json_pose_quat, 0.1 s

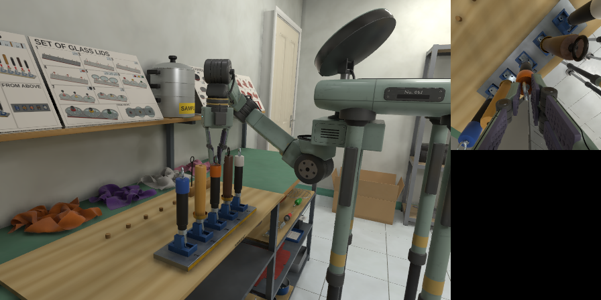R 453 308 248, 0 1 -100, -72 -70 0, 15. Base. Camera 51 986 427, 47 -86 -19, -87 -48 3
{"arm": {"position": [0.453, 0.308, 0.248], "rotation": [0.003, -0.921, 0.390, 0.000], "gripper": 0.015}, "base": [0.000, 0.000, 0.000]}

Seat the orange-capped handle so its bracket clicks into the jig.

{"arm": {"position": [0.453, 0.308, 0.246], "rotation": [0.002, -0.920, 0.391, 0.001]}}
